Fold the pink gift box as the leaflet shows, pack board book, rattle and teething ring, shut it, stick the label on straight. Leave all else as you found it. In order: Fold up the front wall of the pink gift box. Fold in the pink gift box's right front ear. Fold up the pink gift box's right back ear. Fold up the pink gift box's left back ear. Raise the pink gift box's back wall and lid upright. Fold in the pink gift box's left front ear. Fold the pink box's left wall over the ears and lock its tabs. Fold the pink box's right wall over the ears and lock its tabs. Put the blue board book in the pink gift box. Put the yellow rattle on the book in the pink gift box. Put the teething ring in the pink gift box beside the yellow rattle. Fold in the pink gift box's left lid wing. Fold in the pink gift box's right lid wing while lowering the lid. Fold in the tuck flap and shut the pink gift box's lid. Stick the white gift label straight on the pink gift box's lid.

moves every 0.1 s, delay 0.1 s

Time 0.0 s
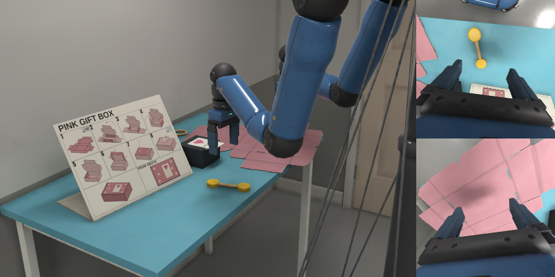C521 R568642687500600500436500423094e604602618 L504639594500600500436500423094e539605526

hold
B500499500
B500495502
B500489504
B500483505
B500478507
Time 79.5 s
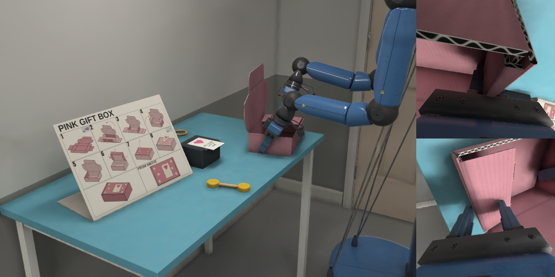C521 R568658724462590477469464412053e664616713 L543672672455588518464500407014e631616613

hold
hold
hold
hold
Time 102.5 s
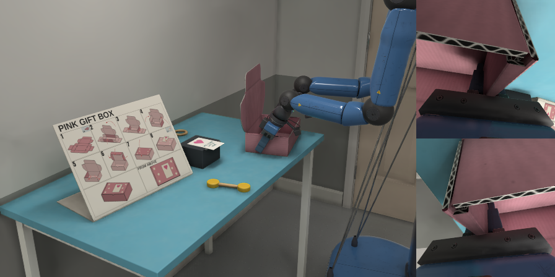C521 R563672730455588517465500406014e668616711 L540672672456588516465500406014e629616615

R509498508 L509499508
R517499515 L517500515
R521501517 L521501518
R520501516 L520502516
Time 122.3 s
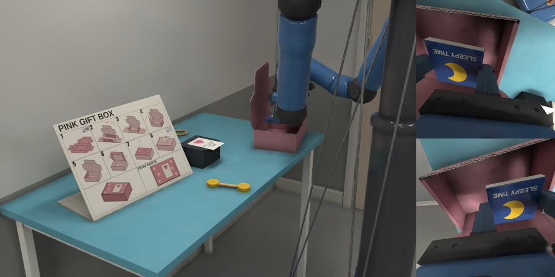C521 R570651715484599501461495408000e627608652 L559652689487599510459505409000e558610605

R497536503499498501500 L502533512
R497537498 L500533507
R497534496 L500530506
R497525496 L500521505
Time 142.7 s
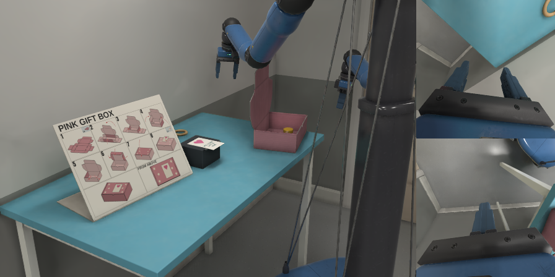C521 R642661768483599501460494409000e656611688 L509624769489597520401491490067e538583683

L450507496503488500500
L450509494503487500504
L452513490504487500500
L456517485504487500503
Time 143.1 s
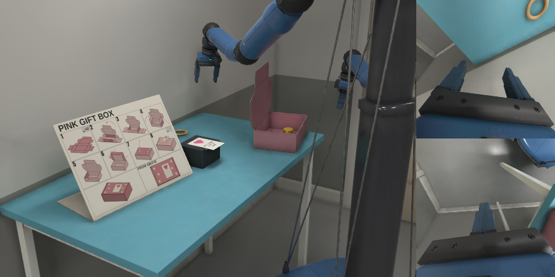C521 R642661768483599501460494409000e656611688 L487628767486597521405493470076e528578682

L462523478504488500500
L469528473505489500503
L476531469505490500500
L482532467504491501500
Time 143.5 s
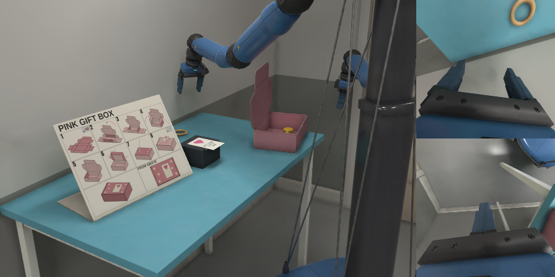C521 R642661768483599500460493409000e656611688 L469638758482595524412496453082e522583675

L486534465504491501500
L488534465504491500500
L489530469503493500500
L491525475503494501503
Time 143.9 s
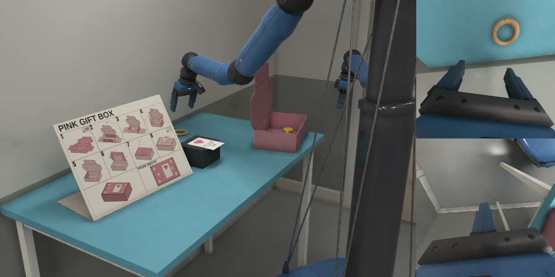C521 R642661768483599500460493409000e656611688 L462653743478594528420499440082e523594662

L495514485
L499504495500499500500
hold
hold
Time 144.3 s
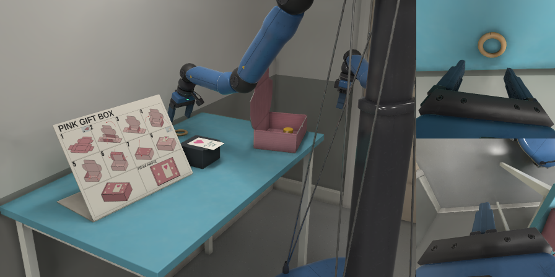C521 R642661768483599501460494409000e656611688 L460660736476593529423500436084e524599657

L500500500
hold
hold
hold
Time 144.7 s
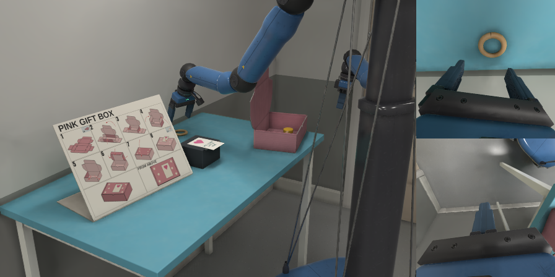C521 R642661768483599501460494409000e656611688 L460660736476593529423500436085e524598657

hold
L500500499
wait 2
L500499499
hold
L500501499
L501509498
L501517496
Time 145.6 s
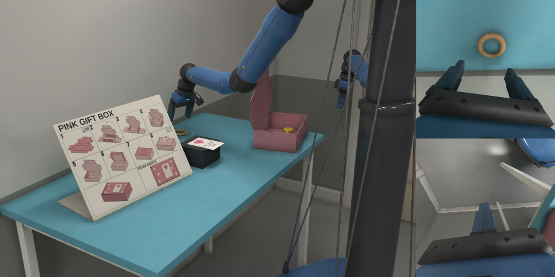C521 R642661768483599501460494409000e656611688 L460660735476593529423500436085e524599657

L501521494
L500523494
L500522496
L500518499
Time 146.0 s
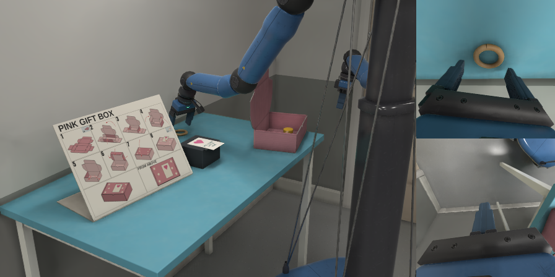C521 R642661768483599501460494409000e656611688 L460669733476593528423500436085e524599656

L501510500
L501503500
hold
L500500500500500500487
hold
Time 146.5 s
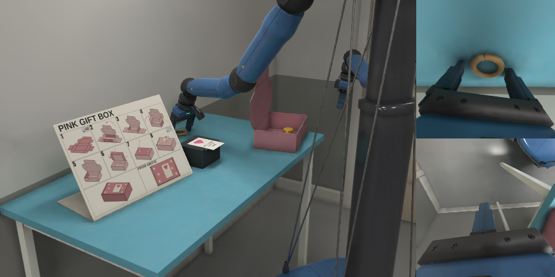C521 R642661768483599501460494409000e656611688 L460674733476593529423500436085e524598657

hold
hold
L500500499
hold
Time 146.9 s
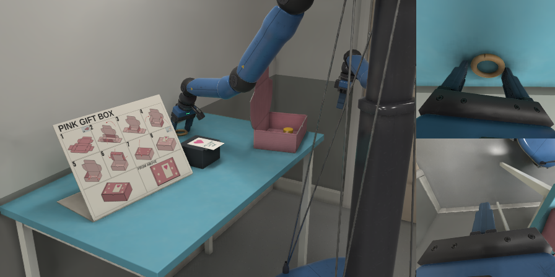C521 R642661768483599500460493409000e656611688 L460674733476593529423500436072e524598657

hold
L500500500500500500488
hold
L500500500500500500494
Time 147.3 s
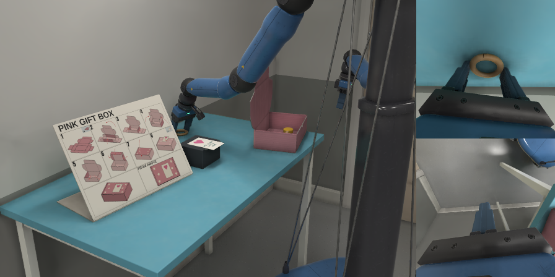C521 R642661768483599501460494409000e656611688 L460674733476593529423500436064e524598657

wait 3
L500497500
L500485500
L500472500
L500467500
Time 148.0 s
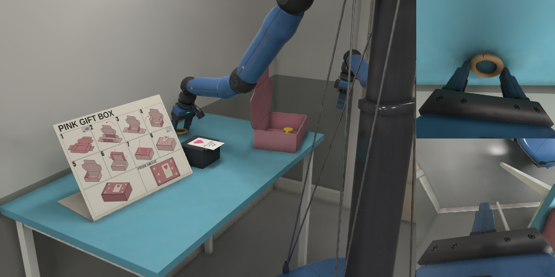C521 R642661768483599500460494409000e656611688 L460671733476593529423500436064e524599656

L500468500
L500481500
L500495500
hold
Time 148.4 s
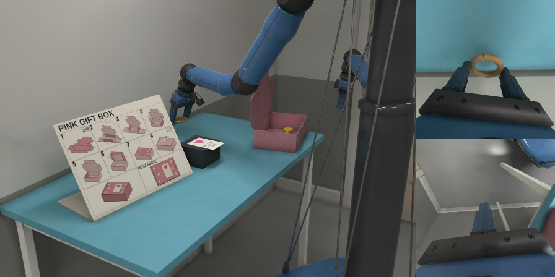C521 R642661768483599501460494409000e656611688 L460659733476593529423500436064e525600655

hold
hold
L500484499
L500470500
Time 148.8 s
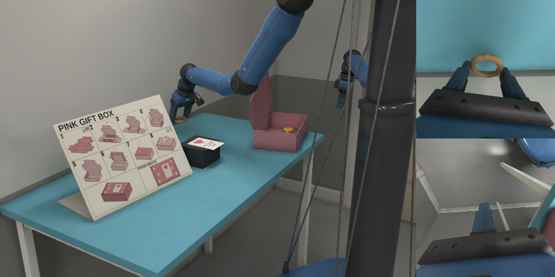C521 R642661768483599500460494409000e656611688 L460659733476593529423500436064e525600655

L500466500
L500469500
L500481500
L500494500
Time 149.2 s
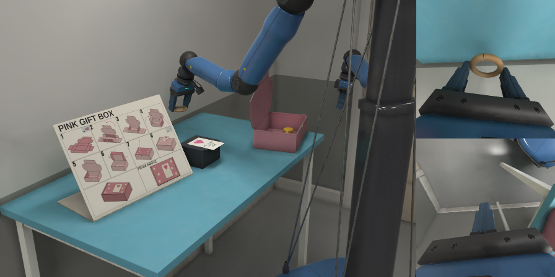C521 R642661768483599501460494409000e656611688 L460646733476593529423500436064e525600655

hold
hold
B499499502
B497494509
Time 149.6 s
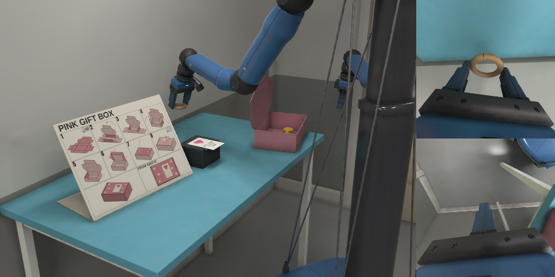C521 R642661768483599500460494409000e656611688 L460644733476593529423500436064e525600655

B495486518
B494478527
B492472535
B490466543
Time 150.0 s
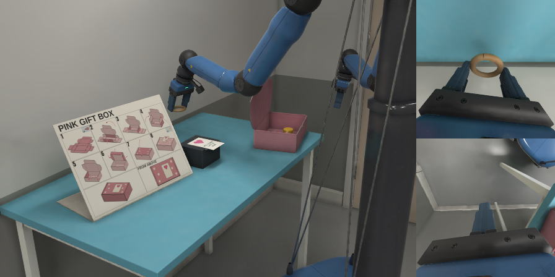C521 R639661770483599499466494406000e658611691 L460645723475593527428500431064e529600651

B489460550
B489456556
B488453560
B487451563
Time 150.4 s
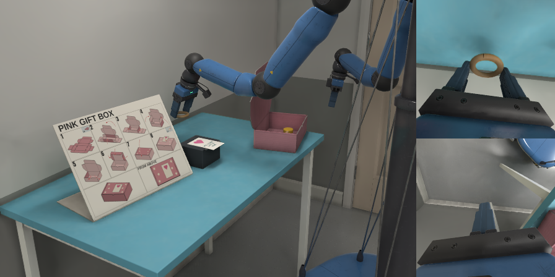C521 R633661775483599497482494402000e664611699 L464644700470593523440500420064e543600640

B487449565
B487448566
B487448565
B487450563
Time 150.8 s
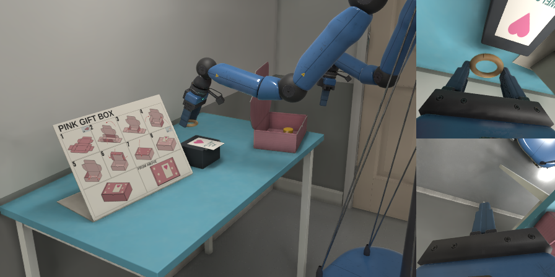C521 R624661780484599493502494400000e670611712 L474644672466593516457500410064e563600630

B488454559
B489457555
B490462549
B491467543
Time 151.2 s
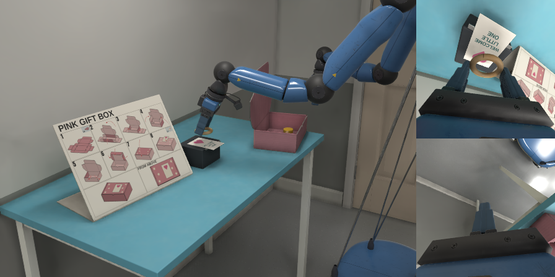C521 R616661783486599491520494402000e673611724 L487644650464593510474500403064e583600624

B492473535
B494479527
B496487517
B498494508
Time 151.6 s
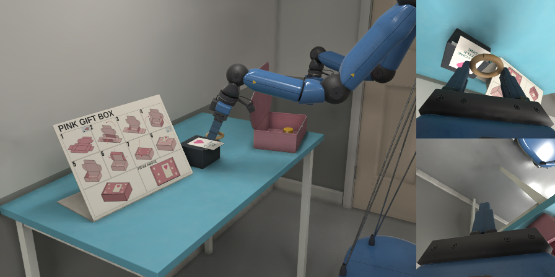C521 R611661784487598489530493405000e674611732 L496644638463593506484500401064e595600622

hold
hold
hold
hold
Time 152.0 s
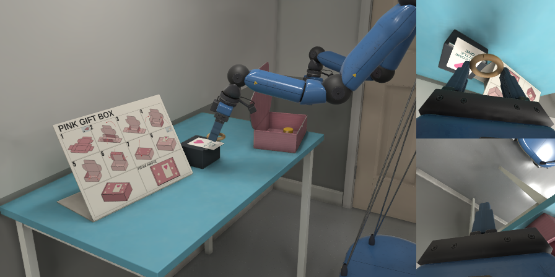C521 R610661783487599489530494405000e674611733 L497644637463593506484500401064e597600622

hold
hold
hold
hold
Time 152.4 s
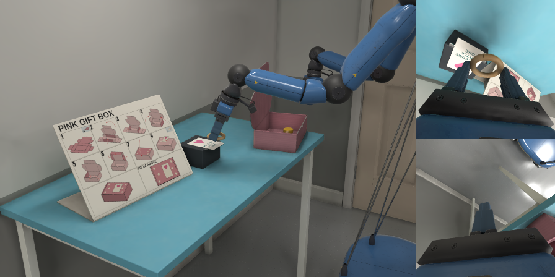C521 R610661784487599489530493405000e674611733 L497644637463593506484500401064e597600622

L517501506500501500500
L535501513500502500500
L546501517500502500500
L550500518500502500500
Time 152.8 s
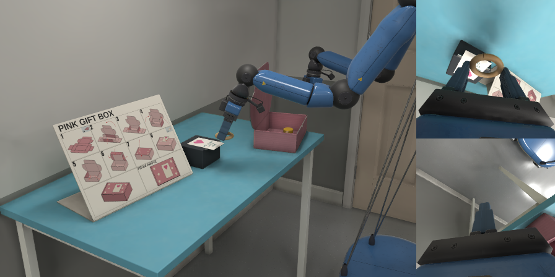C521 R610662783487599489530493405000e674611733 L507645641463593506483500402064e603604622

L551501519500502500500
L551502519500503500500
L551502520500503499500
L550502521500503499500
